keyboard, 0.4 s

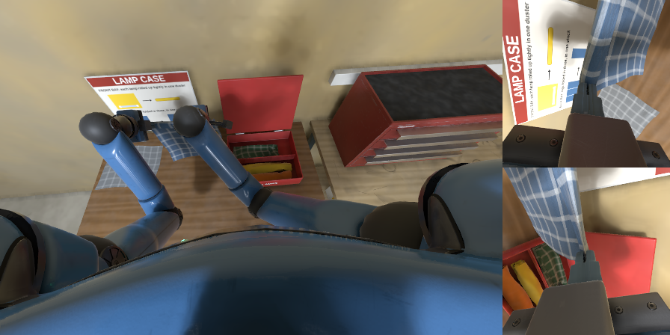R -167 478 439, -7 73 68, -8 -68 73, 2. L -374 478 418, -7 73 68, 8 68 -72, 2. Base. Head -6 63. Camera 834, 0 89 46, 100 0 0

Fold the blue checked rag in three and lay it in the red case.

R> d27 r12 w35 i1 x1 L> d27 r12 w36 x1
